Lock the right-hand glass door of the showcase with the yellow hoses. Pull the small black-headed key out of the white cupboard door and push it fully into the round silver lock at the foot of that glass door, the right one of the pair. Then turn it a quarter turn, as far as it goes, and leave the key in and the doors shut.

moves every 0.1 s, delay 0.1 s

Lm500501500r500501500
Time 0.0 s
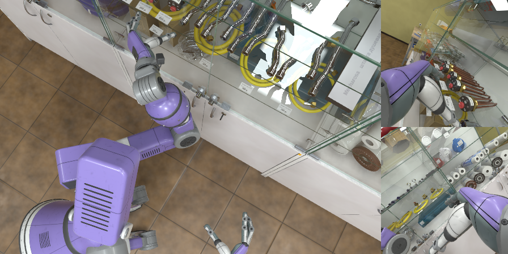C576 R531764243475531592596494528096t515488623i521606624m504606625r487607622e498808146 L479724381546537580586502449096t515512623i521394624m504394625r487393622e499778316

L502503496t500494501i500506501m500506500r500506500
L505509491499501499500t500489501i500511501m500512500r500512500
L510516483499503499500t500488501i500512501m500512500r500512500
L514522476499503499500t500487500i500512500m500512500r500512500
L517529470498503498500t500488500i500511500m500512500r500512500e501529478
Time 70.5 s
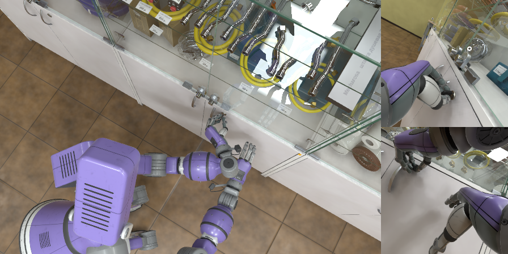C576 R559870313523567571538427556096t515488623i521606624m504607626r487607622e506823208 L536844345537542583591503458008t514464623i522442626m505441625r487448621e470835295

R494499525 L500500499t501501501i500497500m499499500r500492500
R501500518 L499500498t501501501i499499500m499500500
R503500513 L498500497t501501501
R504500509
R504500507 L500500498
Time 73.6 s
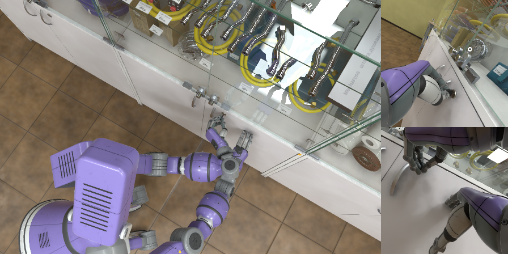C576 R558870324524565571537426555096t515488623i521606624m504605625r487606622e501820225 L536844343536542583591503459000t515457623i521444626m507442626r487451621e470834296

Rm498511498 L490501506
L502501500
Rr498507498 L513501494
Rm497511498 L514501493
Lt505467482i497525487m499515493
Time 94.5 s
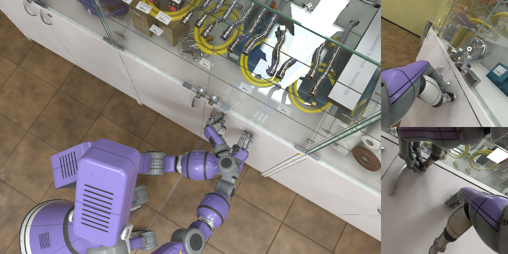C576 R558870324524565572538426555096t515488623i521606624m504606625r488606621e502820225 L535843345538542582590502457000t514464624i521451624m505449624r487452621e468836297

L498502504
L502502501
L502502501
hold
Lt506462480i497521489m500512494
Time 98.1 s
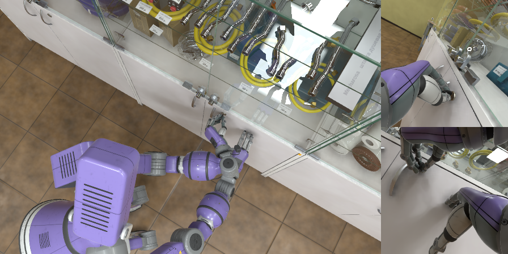C576 R558870324525565572538426555096t515488623i521606624m504606625r488606621e502820225 L536844345537542583591503458001t515461625i521444626m504445626r487450621e470835297

hold
Lt501491497i500505498
Lm500504498
L500501500501500501500
L499501500501500502500
L499501499500500501500
L499500498499500499500
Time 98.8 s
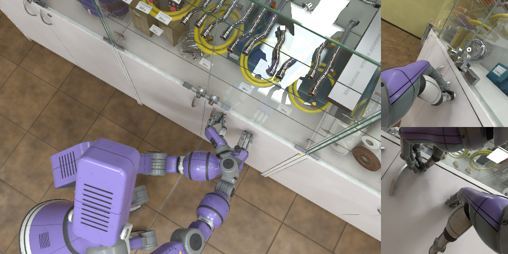C576 R558870324525565572538426555096t515488623i521606624m504606625r488606621e502820225 L536844345536542583591505458001t515461625i521445625m504445625r487451621e470835297

L498501498498500498500
L498501498498500498500
hold
hold
hold
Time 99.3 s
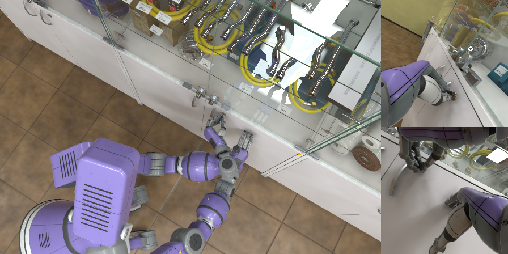C576 R558870324525565572538426555096t515488623i521606624m504607625r488606621e502820225 L535844344537543582591502458001t515461625i521445625m504445625r487451621e469835296

L500501500501500501500
L499501499502500503500
L499500498
L499500497
L498501497e499500502
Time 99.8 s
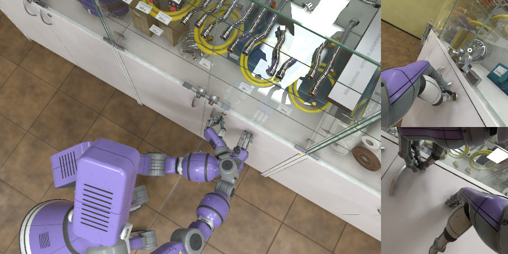C576 R558870324525565572538426555096t515488623i521606624m504607625r488606621e502820225 L535844343536542583591505458001t515461624i521445625m504445625r487451621e469836296

L498501497499500499500
Rm499517495 L498500498499500498500
L499501497
L499501497
L499501497
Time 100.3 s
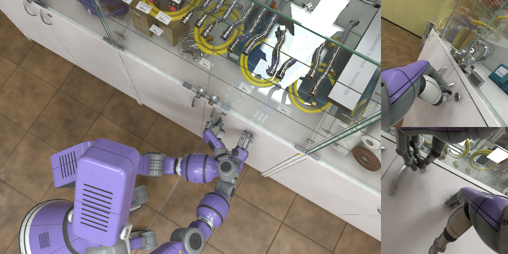C576 R558870324524566571538426555096t515488623i521606624m504607625r488606621e501820225 L534844341537542583591503458001t515461624i521445625m504445625r487451621e468836296

L499500499
Rm499517496
hold
Rm499517497
R500499503 L500500500t501489497i499506498m500504498
R497499497 L495497495t502483494i499509497m500506497e496503493
R495499489m499516496 L489492491500500501500i499509496e491507487
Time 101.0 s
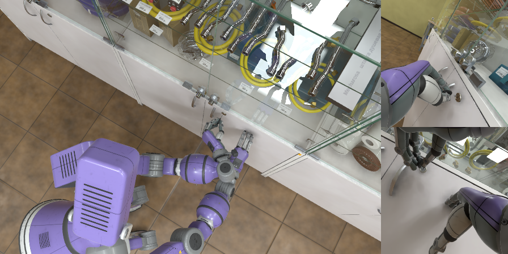C576 R558870324524566571538426555096t515488623i521606624m504608625r488606621e502821223 L533843340537542583591503458001t515461625i521445625m504445625r487451621e466837294

R496498479500501504500m499512496 L482482494498500502500i499510496e489508487
R499500470501503507500m500496501 L478473501496499502500e489507490
R506500466502505510500m501487503 L475467508495499503500e492505493
R512500464503507513500m501486503 L476465512495500504500e496502496
R514499465504509515500 L482472513495500504500e501499499
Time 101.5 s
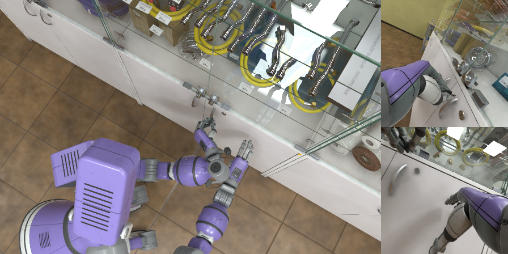C576 R558870310520567571550430552096t515488623i521606624m504613624r488606621e503827203 L522831340535549580591504458000t515460624i520445625m504445625r487451621e461840290

R515499464505509516500m500496501 L488478513495499503500e506497501
R515498464505509516500 L496487512496499503500e508496503
R515495464505509515500m500499500 L502495509497500502500
R513493462505509515500 L503499506
R511490463506508515500
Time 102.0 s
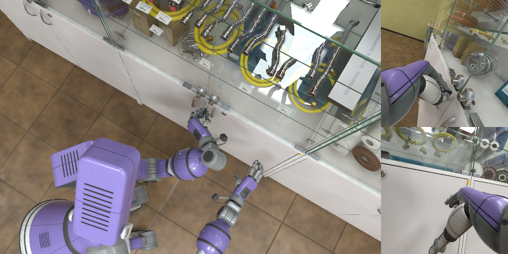C576 R565869293514566574574443537096t515488623i521606624m504606625r488606621e500830191 L519823346533557576590505458000t515460624i520445625m504445625r487451621e464838290

R510487463506508515500e489504473
R509485463506508514500
R507483466506507513500
R504483472506506511500 Lt501484494
R502486479505504508500
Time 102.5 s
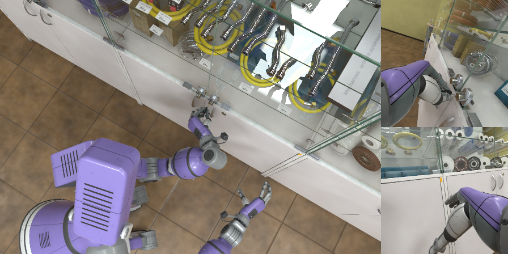C576 R570862273508561579591463520096t515488623i521606624m504606625r488606621e494832177 L519823346533557575590505457000t515460624i520445625m504445625r487451621e465838291

R500490486503502505500
R500495493501501503500
R500498498
hold
hold
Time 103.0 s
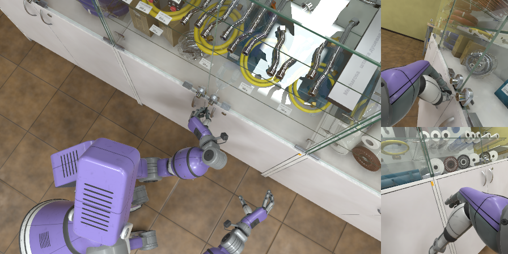C576 R570857267506558582594470514096t515488623i521606624m504606625r488606621e491833172 L519823346533557575590505457000t515460624i520445625m504445625r487451621e465838291

hold
hold
hold
L499499499
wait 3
L502501502501502503500
L503501503503505504500e495502509
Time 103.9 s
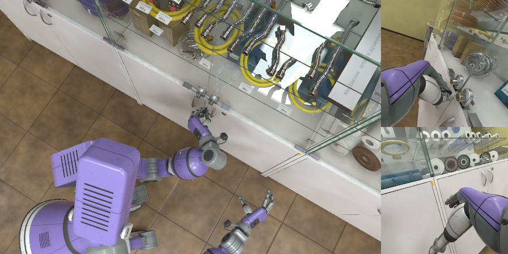C576 R570857267506558582594470514096t515488623i521606624m504606625r488606621e491833172 L519823346533557575590505457000t515460624i520445625m504445625r487451621e464838291

L502500503503504503500
L501500501e498500507
L502500500e501499504
hold
L502500500
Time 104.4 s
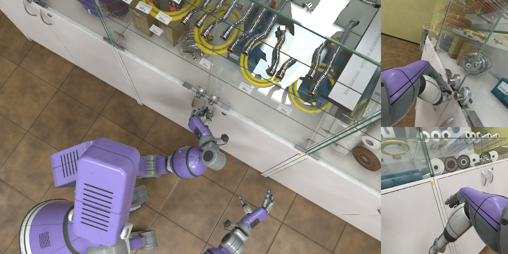C576 R570857267506558582594470514096t515488623i521606624m504606625r488606621e491833172 L520823347533556576588510454000t515460624i520445625m504445625r487451621e463839294

L502500500
L502500499
L503500499
L502500500
hold
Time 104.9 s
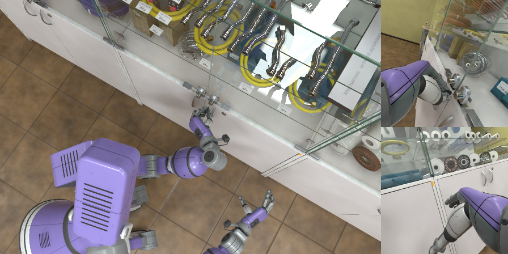C576 R570857267506558582594470514096t515488623i521606624m504606625r488606621e491833172 L521823346534556576588510454000t515460624i520445625m504446625r487451621e464838294

L498500501
L498500502
L497500502t500484494
L497500502
hold
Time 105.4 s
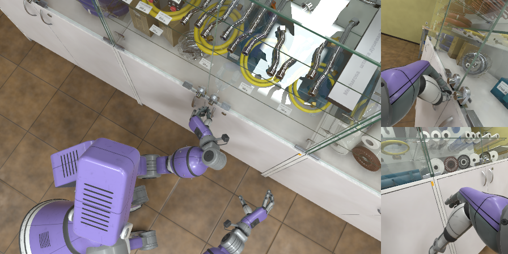C576 R570857267506558582594470514096t515488623i521606624m504606625r488606621e491833172 L520823347534556576588510454000t515460624i520445625m504445625r487451621e463839294

L500500500
L502500499
hold
hold
hold
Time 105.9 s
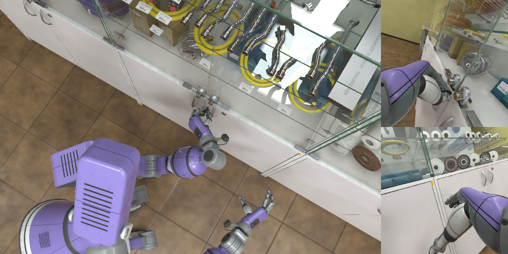C576 R570857267506558582594470514096t515488623i521606624m504606625r488606621e491833172 L520823347534556576588510454000t514460624i520445625m504445625r487451621e463839294

L501500500500499499500
L501499500501498499500
L500499501501499500500
L500500501502500501500
L500501500501500498500
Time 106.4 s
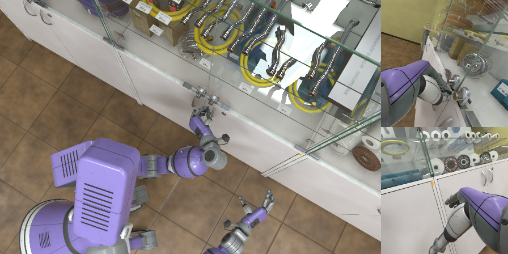C576 R570857267506558582594470514096t515488623i521606624m504606625r488606621e491833172 L520823347533555577589510455000t514460624i520445625m504445625r487451621e464838294

L500501500501499494500
L500502500504499494500
L500504500508500497500
L500505500509501497500
L500505500508501496500
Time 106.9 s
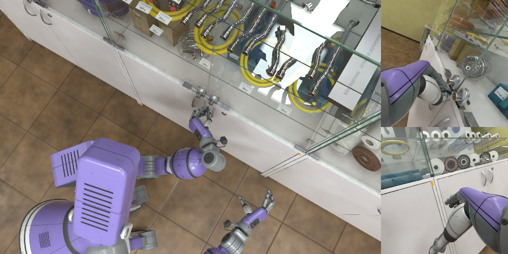C576 R570857267506558582594470514096t515488623i521606624m504606625r488606621e491833172 L520824347536545582590507456000t514460624i520445625m504445625r487451621e460840294

L500502500505500497500
hold
hold
L501500502
L502500504
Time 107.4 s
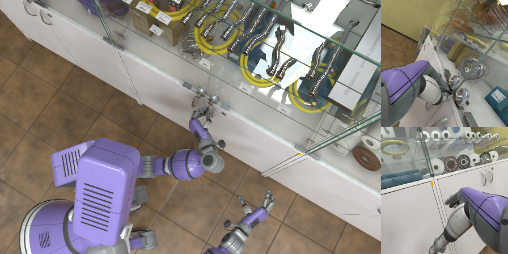C576 R570857267506558582594470514096t515488623i521606624m504606625r488606621e491833172 L520825347538540584590507456000t514460624i520445625m504445625r487451621e459841294

L503500505
L503501506
L503501506
L503500505
L503500505
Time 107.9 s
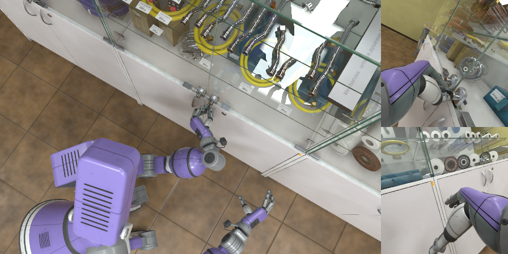C576 R570857267506558582594470514096t515488623i521606624m504606625r488606621e491833172 L522825350538540584590507456000t514460624i520445625m504445625r487451621e460840295

L502500504
L502500503
Lt502484494i500510496m501507497
L501500503
hold
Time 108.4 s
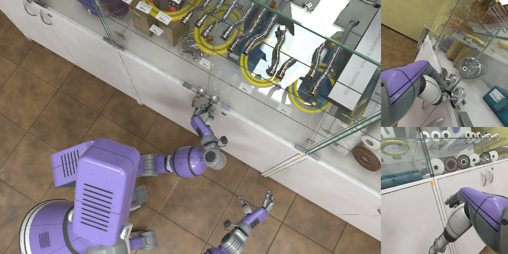C576 R570857267506558582594470514096t515488623i521606624m504606625r488606621e491833172 L522825350537540584590507456000t514460624i521445625m504445625r487451621e461840295

hold
L502500502503500504500
L502501501506500509500
L502501501508500513500
L503501501509500515500
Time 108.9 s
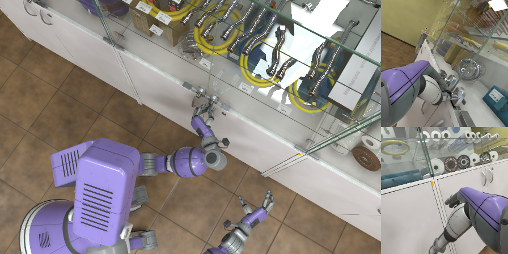C576 R570857267506558582594470514096t515488623i521606624m504606625r488606621e491833172 L522825350533538586588520457000t515460624i521445625m505445625r487451621e460840297

L503501501509500516500
L503501501509500516500
L503501501510500517500
L503501501510501517500
L503501501510501516500t503485495i499511496
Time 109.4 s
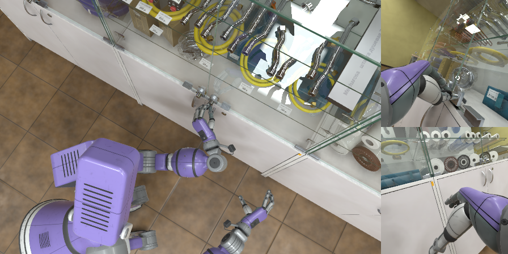C576 R570857267506558582594470514096t515488623i521606624m504606625r488606621e491833172 L522825350522531592577552464000t515460624i521445625m505445625r487451621e459840300

L503502501510500517500
L503502501510500517500
L503502501510501517500e494500512
L502502502510501517500
L502502502510500517500
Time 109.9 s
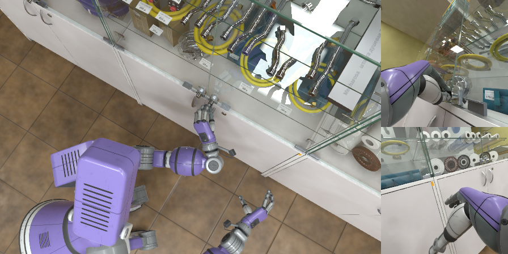C576 R570857267506558582594470514096t515488623i521606624m504606625r488606621e491833172 L523825350516520597560576474000t515459624i521444625m505445625r487451621e456841303

L503502501510500517500
L503502501509500517500
L502502502509501517500
L502502502510501517500e488504504
L502502502510501516500
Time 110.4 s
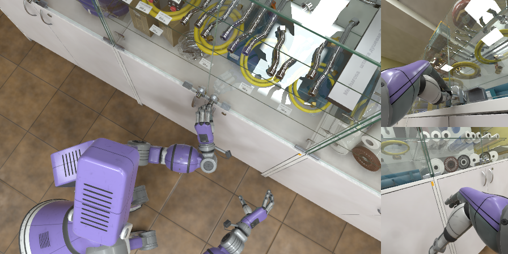C576 R570857267506558582594470514096t515488623i521606624m504606625r488606621e491832172 L523825350512507599534594489000t515460624i521444625m505445625r487451621e452841308

L502503501510500517500
L502503502510500517500
L502503502510500517500
L502503502509501517500
L502503502509501517500
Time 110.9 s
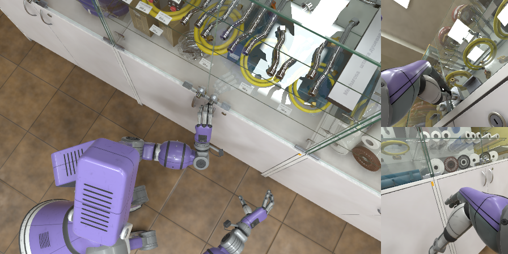C576 R570857267506558582594470514096t515488623i521606624m504606625r488606621e491833172 L523826350512491599501600509000t515459624i521444626m505445625r487451621e443842313

L502503502510500517500
L502503502510500517500
L501503502510501517500
L501503502509501517500
L501503502508500514500
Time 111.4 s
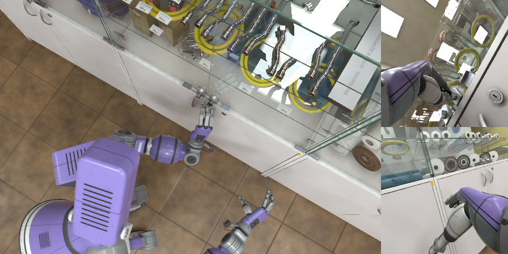C576 R570857267506558582594470514096t515488623i521606624m504606625r488606621e491833172 L523826350516479596475594525000t515459624i521444626m505445625r487451621e436842319

L501502502506500510500
L502502502503500506500
hold
hold
Li499513494
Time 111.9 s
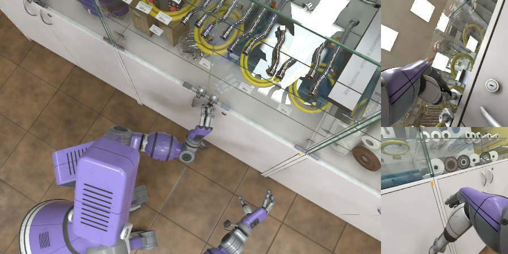C576 R570857267506558582594470514096t515488623i521606624m504606625r488606621e491833172 L523826350519474595464588531000t515460624i521444626m505446625r487451621e432841322

Lt503489496i499510496m500505498
Lt501496499i500503499m500502499
Lt500501500i501500500m500499500r500499500
L501501501t500501500i501499500r500498500
Lt500502500i500499500m500498500r500497500
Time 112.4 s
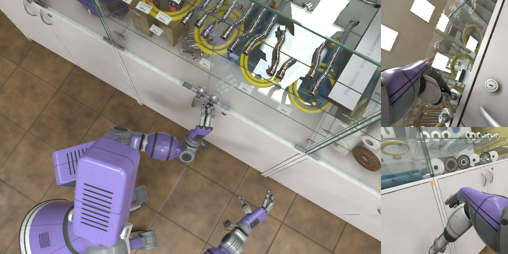C576 R570857267506558582594470514096t515488623i521606624m504606625r488606621e491833172 L523826350519474595464588531003t514461625i521442626m505445626r487450621e432841322

Lt500502500i500499500m500497500r500497500
Lt500507500i500496500m500494500r500493500
Lt500511500i500490499m500490500r500490500
Li500490499m500493500r501491500
Li500496500r500491500
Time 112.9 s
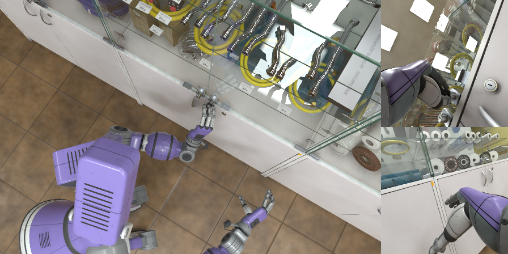C576 R570857267506558582594470514096t515488623i521606624m504606625r488606621e491833172 L523826350519475595464588531023t514471625i521432625m505435625r487439621e432841322

Lt501502500i500501500
Li500503500
hold
L498500497499500498500
L496500494497500495500
L495499489495500492500e503503493
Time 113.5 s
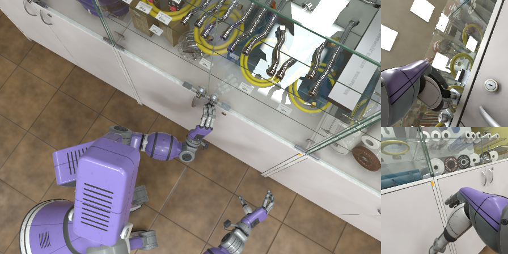C576 R570857267506558582594470514096t515488623i521606624m504606625r488606621e491833172 L523826350519475595465588530024t515473625i521434625m504434625r487433621e432841322

L493499486494500490500
L491499482493500488500
L488498479493500487500
L487498477492500486500
L487499477492500486500
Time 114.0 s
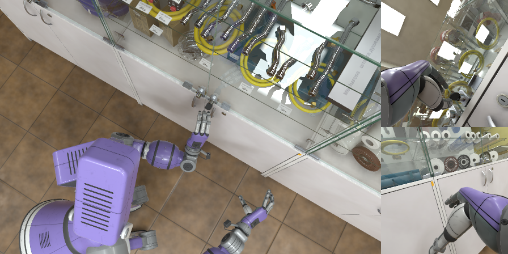C576 R570857267506558582594470514096t515488623i521606624m504606625r488606621e491833172 L518826342515483597482596520024t515473625i521434625m505434625r487433621e433844315

L489499479493499487500
L490498482494499489500
L493498487495500492500
L495499492497500495500
L498500496
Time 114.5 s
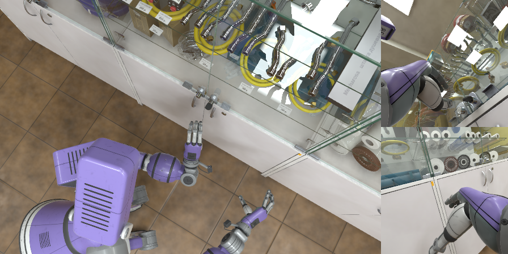C576 R570857267506558582594470514096t515488623i521606624m504606625r488606621e491833172 L512826332512492599503600507024t515473625i521434625m505434625r487433621e434846306

hold
hold
hold
hold
hold
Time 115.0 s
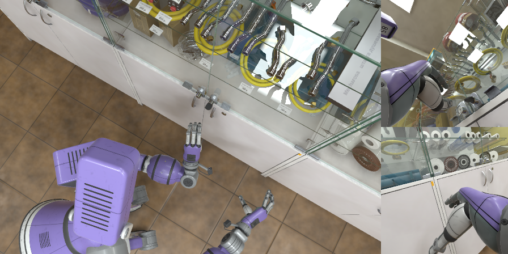C576 R570857267506558582594470514096t515488623i521606624m504606625r488606621e491833172 L512826331512493599505600507024t515473625i521434625m505434625r487433621e435846305

hold
hold
hold
hold
hold
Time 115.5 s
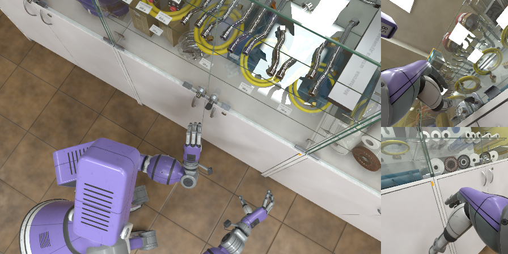C576 R570857267506558582594470514096t515488623i521606624m504606625r488606621e491833172 L512826331512493599505600507024t515473625i521434625m505434625r487433621e435846305

done
